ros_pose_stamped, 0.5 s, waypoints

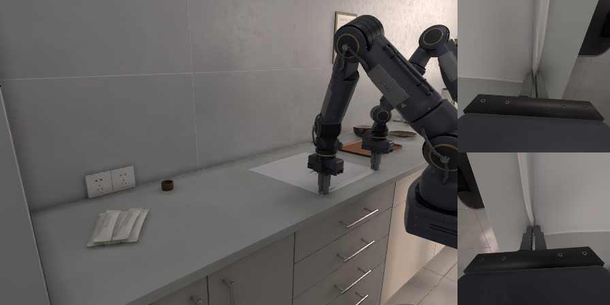R 386 -219 13, 0 0 -100, 100 -8 0, 5. L 416 146 13, 0 0 -100, -100 9 0, 7. Base. Camera -66 1044 430, 70 -66 -27, -69 -72 -3
right_pose: {position: {x: 0.3856, y: -0.2192, z: 0.0131}, orientation: {x: 0.735, y: 0.678, z: -0.001, w: 0.001}}
right_gripper: {position: 0.0048}
left_pose: {position: {x: 0.4165, y: 0.1462, z: 0.0131}, orientation: {x: -0.676, y: 0.737, z: -0.002, w: 0.001}}
left_gripper: {position: 0.0071}
base: {forward: 0.0000, left: 0.0000, turn_left: 0.000}

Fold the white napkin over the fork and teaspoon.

right_pose: {position: {x: 0.3994, y: -0.2200, z: 0.0441}, orientation: {x: 0.729, y: 0.685, z: 0.021, w: -0.006}}
right_gripper: {position: 0.0069}
left_pose: {position: {x: 0.4280, y: 0.1479, z: 0.0369}, orientation: {x: -0.684, y: 0.729, z: -0.013, w: -0.014}}
left_gripper: {position: 0.0063}
base: {forward: 0.0000, left: -0.0002, turn_left: 0.000}
